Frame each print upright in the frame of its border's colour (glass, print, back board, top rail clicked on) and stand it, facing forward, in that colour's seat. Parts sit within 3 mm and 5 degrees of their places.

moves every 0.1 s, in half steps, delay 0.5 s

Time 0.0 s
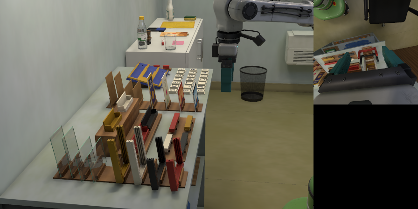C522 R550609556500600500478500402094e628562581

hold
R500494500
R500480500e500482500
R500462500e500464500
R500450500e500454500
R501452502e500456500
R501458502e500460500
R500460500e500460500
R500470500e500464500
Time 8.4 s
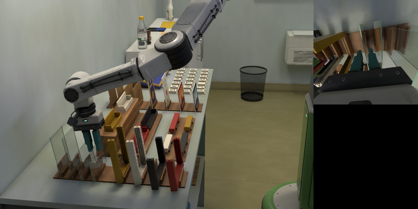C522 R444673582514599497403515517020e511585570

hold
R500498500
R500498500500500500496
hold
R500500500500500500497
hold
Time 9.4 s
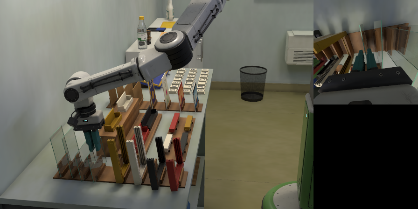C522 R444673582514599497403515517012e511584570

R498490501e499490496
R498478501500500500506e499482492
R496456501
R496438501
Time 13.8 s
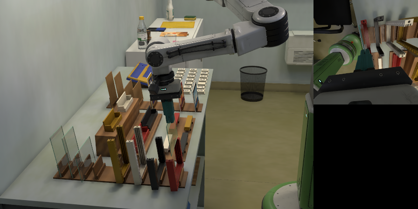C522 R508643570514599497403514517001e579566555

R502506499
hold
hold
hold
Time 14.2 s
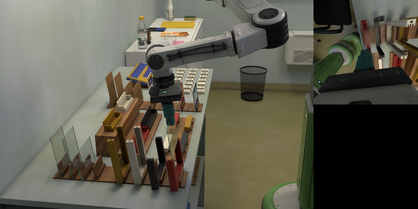C522 R508646570514599498403514517001e579567556

R503516501
R504532500
R506548500
R507558497
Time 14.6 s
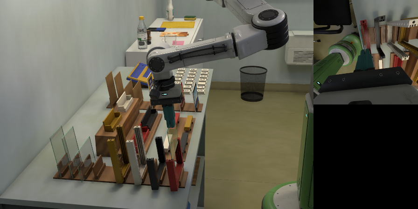C522 R508647570514599497403514518001e579568556

R510564498
R510562498
R508552499
R506538500
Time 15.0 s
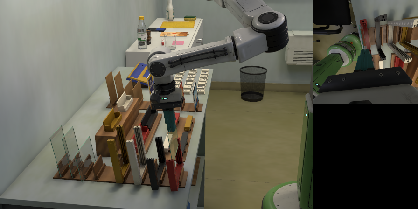C522 R509652570514599498403514518001e579570556

R502522499
R502512499
hold
hold
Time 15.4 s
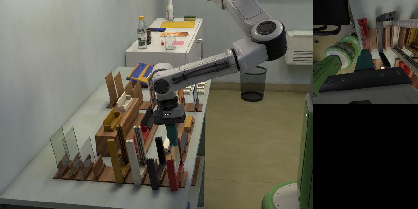C522 R511665569514599498403514518001e579576559

hold
R500500500500500500519
hold
hold
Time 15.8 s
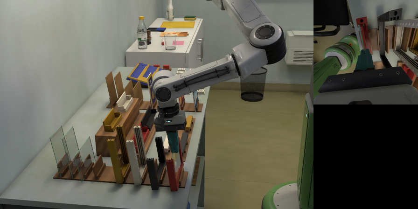C522 R512670569514599498403514518001e579579560

hold
hold
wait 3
R500494500
R498484501
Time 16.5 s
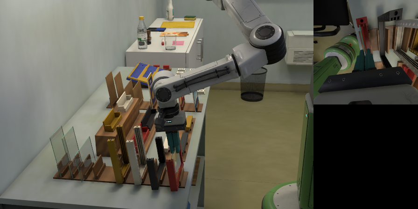C522 R512670569514599497403514518011e579579560

R497470503
R494456507
R491450521
R487454544
R486464570
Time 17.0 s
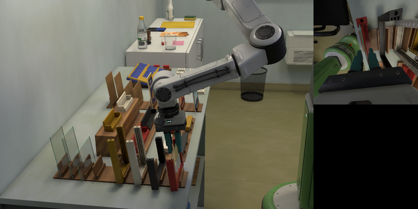C522 R511670569514599498403514518020e579579560

R485474591
R484484604
R484494609
R487500612
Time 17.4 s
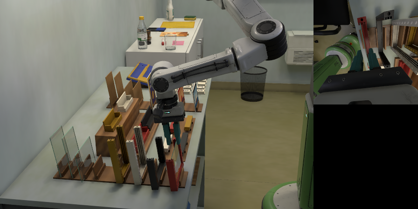C522 R510661571513599497403514518020e579575558

R489504611
R489506611e430560524
R489506611e427566532
R491506611e425566539
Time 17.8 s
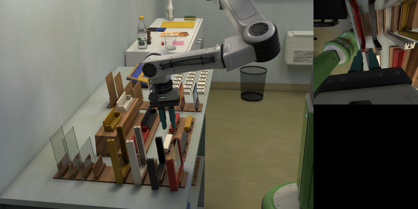C522 R507655589513599497403514517020e572578557

R494508609e421558545
R497506610e405540543
R500504611e390524542
R508502610e378508544
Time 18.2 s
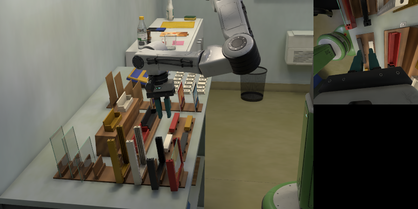C522 R504656612514599497403514517020e558588560

R516498609e385510557
R522496607e393514568
R524494609e400516581
R526494608e396506591
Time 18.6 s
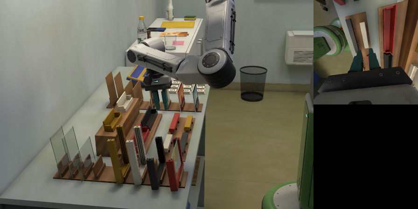C522 R502658636514599497403514517020e540600569

R528494607e402504602
R526496608e412502611
R526496608e437514616
R528498607e451514619
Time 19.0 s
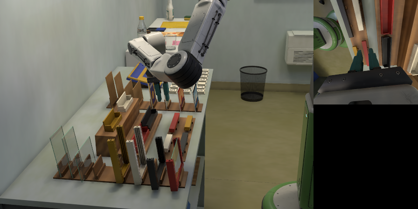C522 R504658659514599497403514518020e516603580

R528498607e458508621
R529502609502502499500e473510620
R529504609
R529510605
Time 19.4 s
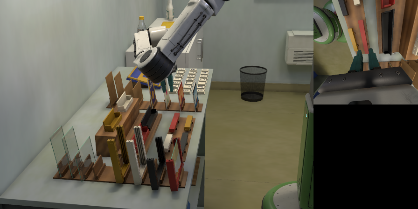C522 R510656682513599497402514517020e495604601

R528516603
R525524589
R520532569
R513532544
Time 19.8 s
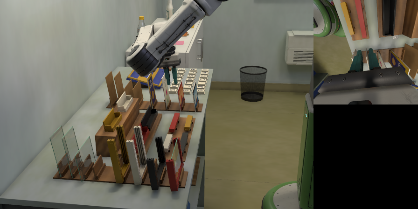C522 R515656705514599497403514518020e486607627

R509528522
R503518507
hold
hold
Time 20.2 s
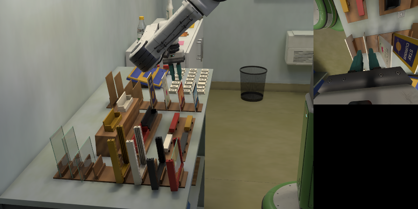C522 R521660726514599497403515518020e487610650

hold
R500510500
R500518500
R502522499
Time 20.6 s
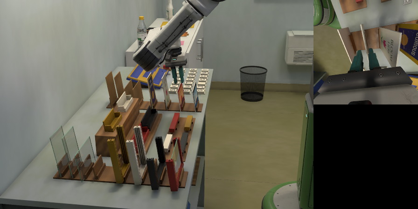C522 R523665732514599497403514518020e490612655

R504520499
R504514499
R502508499
hold
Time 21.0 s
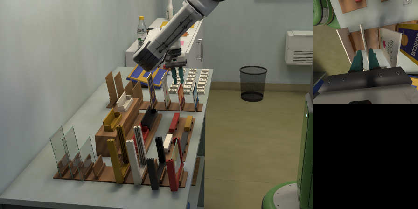C522 R523666732514599498403514518020e490612655

hold
hold
R500500500500498500496
hold
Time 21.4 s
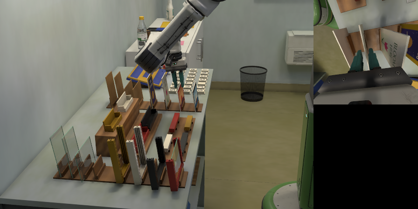C522 R524671732514599498403514518020e492613654

R500498500500500500500
hold
hold
R500500500500500500496
hold
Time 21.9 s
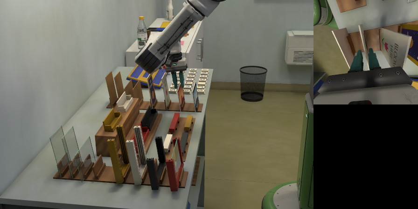C522 R524671732514599498403514518020e492614654

R500500500500500500497
hold
R500500500500500500497
hold
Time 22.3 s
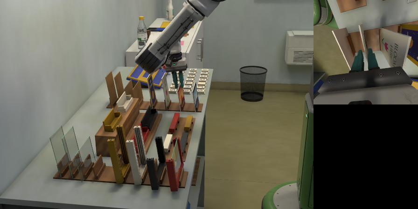C522 R524671732514599498403514518016e492614654

R500500500500500500497
R498494501
R498484501e491490504
R493468498500500500505
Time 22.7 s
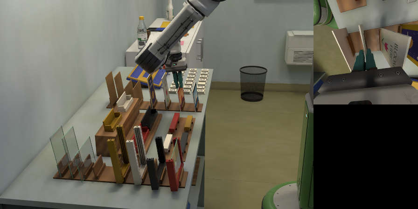C522 R524671732514599498403514518009e492614654

R490450495
R484438480
R476434460
R468440437e470476443
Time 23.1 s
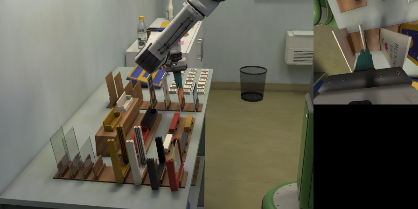C522 R524671732514599498403514518002e492614654

R461450419e456456425
R458464407e463456407
R460474400e482466396
R461482397
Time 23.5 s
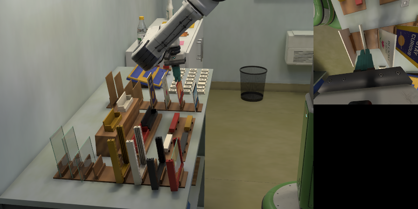C522 R521661731514599498403514518002e488610653

R460486395
R460490395498500501500
R460492395
R462494395
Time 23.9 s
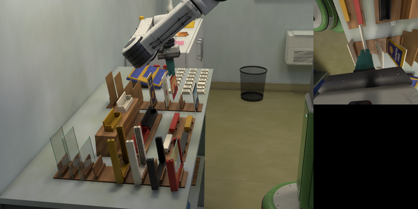C522 R514651715514599498403514518002e481603637

R464496394
R465496396
R465496396
R468494394
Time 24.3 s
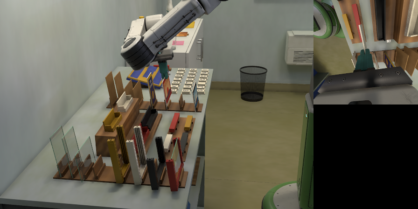C522 R505647693514599498403514518002e483597613

R470494394
R474490392
R480486392
R488480391e590456432
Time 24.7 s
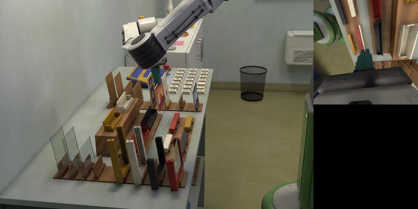C522 R498646670514599498403514518002e491589589

R496474393
R503472394
R511472393
R517472393
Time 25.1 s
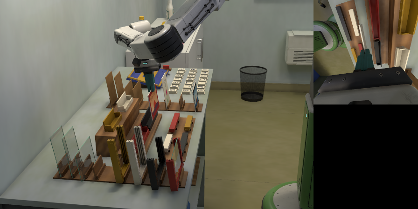C522 R492645648514599498403514518002e506578570

R522474393
R527476396
R529478395499500503500
R529480395
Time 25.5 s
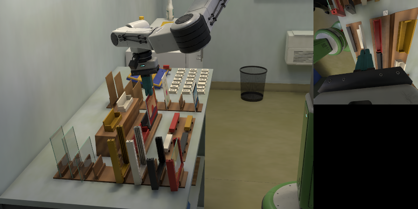C522 R491640625514599498403514518002e525568557

R530486394
R529498401
R529512412
R525526435
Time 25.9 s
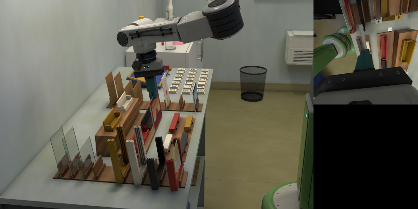C522 R495635602514599498403514518002e547557550

R519536459
R512540481
R506532493
R502518499
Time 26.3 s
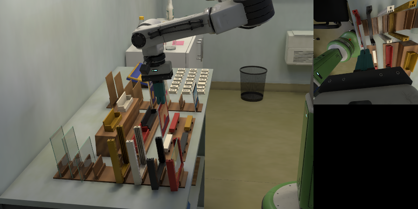C522 R502632580513599497402513518002e567550550

R500506500
hold
hold
R501504502
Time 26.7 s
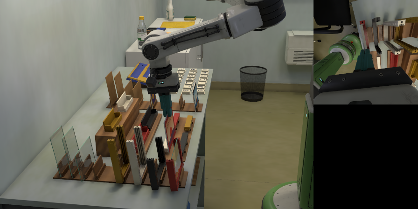C522 R506639570513599497402513518002e574552552

R501508502e496500500
R501510502
R500508500
R502508499
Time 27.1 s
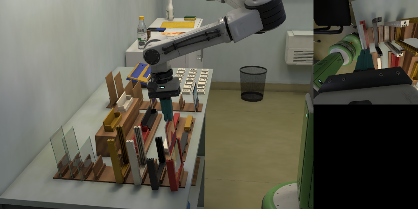C522 R507642570513599497402513518002e574554552

R502508499
R503510501
R503508501
hold
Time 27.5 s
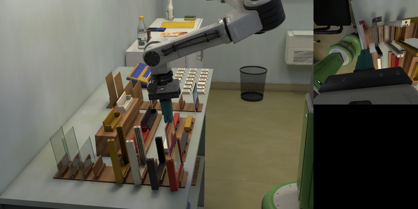C522 R507643570513599497402513518002e573554552

R500500500
hold
hold
R502514499
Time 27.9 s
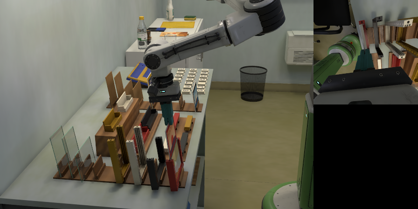C522 R507645570513599497402513518002e573555552

R506534498
R508566499
R512586498
R510574498
R506548498500500500500
R504524499
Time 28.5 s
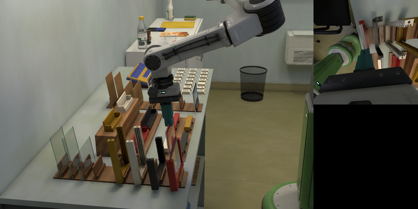C522 R507647570513599497402513518002e573556552

R503514501
hold
R500500500
hold
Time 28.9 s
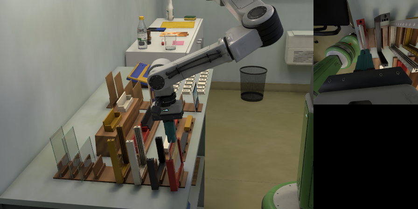C522 R509662570513599497402513518002e573566554

hold
R500498500500500500518
hold
hold
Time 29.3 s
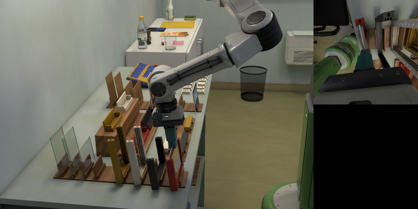C522 R510666570513599497402513518002e573568554

hold
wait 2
R500494500
R498484501
R496472506
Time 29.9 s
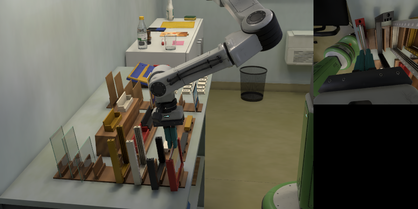C522 R509666570513599497402513518011e573568554

R492462518
R486458542
R481458569
R477466592
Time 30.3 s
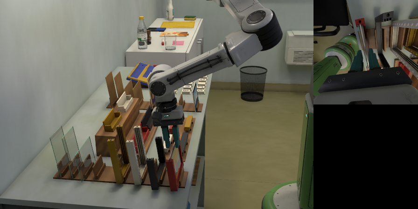C522 R509665570513599497402513518020e573568554

R475474604
R474482611
R475486614
R477488614
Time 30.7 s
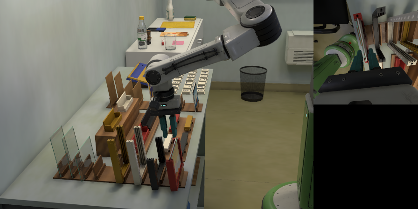C522 R507657576513599497402513518020e572564553

R477490614
R477494614
R477496614
R477496614
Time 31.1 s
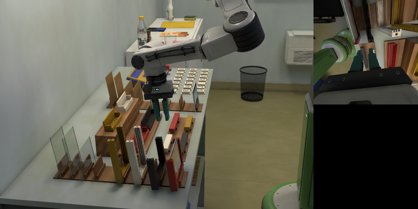C522 R502652598513599497402513518020e560568553

R475496614
R475496614
R477498614
R477498614501500497500
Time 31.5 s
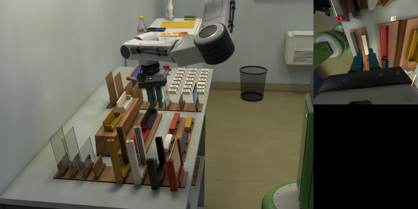C522 R496650622513599497402513518020e540577556

R477498614e409532592
R477500614500500500500e401504593
R477502614e408498597
R477504614e428506602
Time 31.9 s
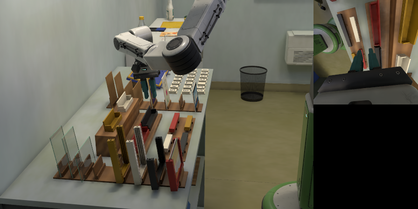C522 R491649646513599497402513518020e517588569

R479506613e444514605
R477506614
R477506614
R477508614
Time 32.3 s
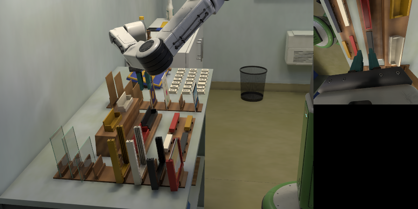C522 R485649670514599497403514518020e496594588

R476510612
R476512612
R476516612e482486610
R477524609e490484609
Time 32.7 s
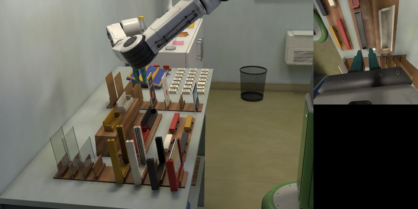C522 R481650694514599497403515518020e482596611

R478532607e499486605
R483540590503500501500e513502591
R488548564e521514567
R496550536
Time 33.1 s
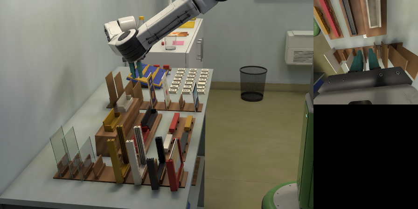C522 R476653718514599497403515518020e476596635

R499544513
R501536502
R502528499
R502518499
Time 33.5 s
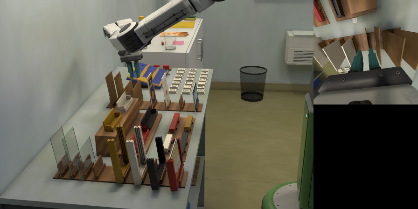C522 R472660739515599497403515518020e476594657

hold
hold
hold
R500500500500500500496
